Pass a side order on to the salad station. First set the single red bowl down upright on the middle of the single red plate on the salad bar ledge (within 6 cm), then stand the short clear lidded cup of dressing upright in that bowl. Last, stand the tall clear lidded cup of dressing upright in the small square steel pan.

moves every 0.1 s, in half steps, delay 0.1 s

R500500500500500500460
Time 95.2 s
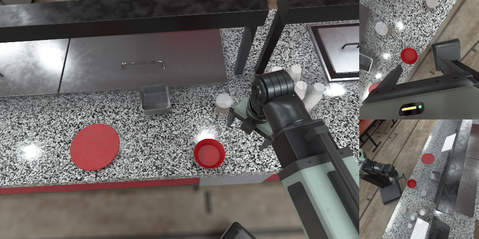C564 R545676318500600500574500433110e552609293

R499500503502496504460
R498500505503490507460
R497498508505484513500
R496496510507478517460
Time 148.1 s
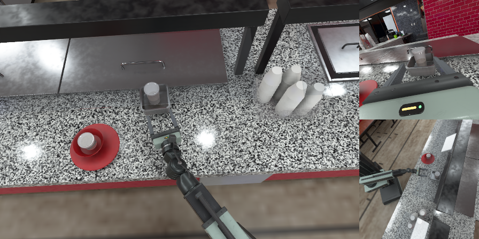C564 R469730366470516594595500530088e504719283

hold
hold
hold
hold
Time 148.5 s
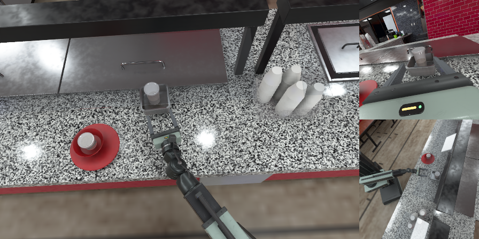C564 R469730366470516594595500530088e504719283

hold
hold
hold
hold
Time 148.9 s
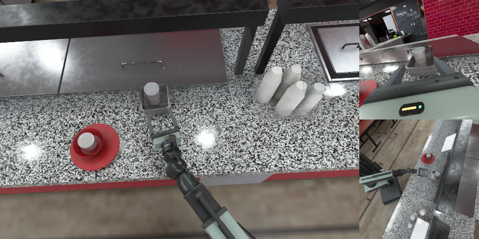C564 R469730366470516594595500530088e504719283

done
